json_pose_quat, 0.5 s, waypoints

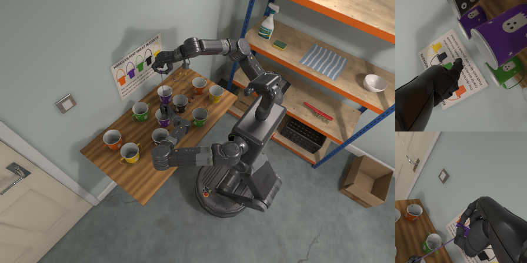R 533 139 1321, 25 18 -95, 78 55 31, 0, tips 18 36 106, 19 54 108, 6 45 62, -10 43 56, -22 42 51. L 565 173 993, 86 50 -12, -50 87 0, 0, tips 54 -100 77, 22 -51 64, 5 -48 62, -12 -47 62, -29 -46 58. Base. Camera -79 730 2143, 26 -45 -85, -80 -60 7
{"right": {"position": [0.533, 0.139, 1.321], "rotation": [0.072, 0.455, 0.877, 0.138], "gripper": 0.000, "thumb": [0.018, 0.036, 0.106], "index": [0.019, 0.054, 0.108], "middle": [0.006, 0.045, 0.062], "ring": [-0.010, 0.043, 0.056], "little": [-0.022, 0.042, 0.051]}, "left": {"position": [0.565, 0.173, 0.993], "rotation": [0.640, -0.194, 0.724, 0.172], "gripper": 0.000, "thumb": [0.054, -0.100, 0.077], "index": [0.022, -0.051, 0.064], "middle": [0.005, -0.048, 0.062], "ring": [-0.012, -0.047, 0.062], "little": [-0.029, -0.046, 0.058]}, "base": [0.000, 0.000, 0.000]}

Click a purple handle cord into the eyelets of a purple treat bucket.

{"right": {"thumb": [0.018, 0.049, 0.099], "index": [0.022, 0.039, 0.097]}, "left": {"thumb": [0.055, -0.100, 0.078], "index": [0.023, -0.051, 0.063], "middle": [0.005, -0.048, 0.060], "ring": [-0.012, -0.047, 0.061], "little": [-0.029, -0.046, 0.059]}}
